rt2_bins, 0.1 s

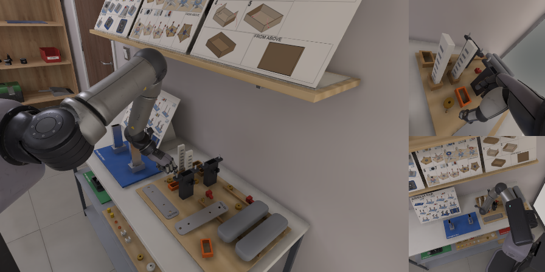R 433 -270 90, 23 -6 -97, -24 -97 0, 37, tips 13 6 105, 13 73 105, 5 37 63, -8 34 55. Base. Camera -299 -484 655, 88 9 -47, 13 -99 5

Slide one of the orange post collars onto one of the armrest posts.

0 126 126 123 127 126 106 141 128 128 128 128 128 128 128 128 128 128 128 128 128 128 128
